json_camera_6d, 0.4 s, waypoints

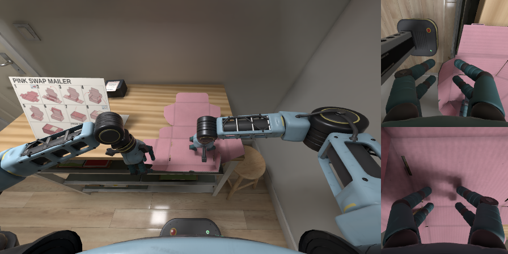R 54 89 612, 0 37 93, -100 -1 1, 44, tips 18 -31 131, 19 29 130, -19 30 131, -19 -30 131. L -171 147 499, 20 65 73, -1 -74 67, 34, tips 19 25 131, 19 -25 131, -19 -25 131, -19 25 131. Base. Head 0 50. Camera 549, 0 -64 -76
{"right": {"position": [0.054, 0.089, 0.612], "rotation": [-0.015, 0.927, -0.374, -1.000, -0.012, 0.010], "gripper": 0.044, "thumb": [0.018, -0.031, 0.131], "index": [0.019, 0.029, 0.130], "middle": [-0.019, 0.030, 0.131], "ring": [-0.019, -0.030, 0.131]}, "left": {"position": [-0.171, 0.147, 0.499], "rotation": [-0.980, 0.145, 0.139, -0.015, -0.742, 0.671], "gripper": 0.034, "thumb": [0.019, 0.025, 0.131], "index": [0.019, -0.025, 0.131], "middle": [-0.019, -0.025, 0.131], "ring": [-0.019, 0.025, 0.131]}, "base": [0.000, 0.000, 0.000], "head": [-0.001, 0.871]}

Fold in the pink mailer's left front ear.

{"right": {"position": [0.054, 0.096, 0.619], "rotation": [-0.015, 0.926, -0.378, -1.000, -0.014, 0.006], "gripper": 0.044, "thumb": [0.020, -0.029, 0.132], "index": [0.019, 0.032, 0.132], "middle": [-0.019, 0.030, 0.131], "ring": [-0.019, -0.030, 0.131]}, "left": {"position": [-0.170, 0.148, 0.501], "rotation": [-0.978, 0.133, 0.159, 0.008, -0.742, 0.670], "gripper": 0.034, "thumb": [0.019, 0.025, 0.132], "index": [0.019, -0.025, 0.131], "middle": [-0.019, -0.026, 0.131], "ring": [-0.019, 0.025, 0.131]}, "base": [0.000, 0.000, 0.000], "head": [-0.010, 0.870]}
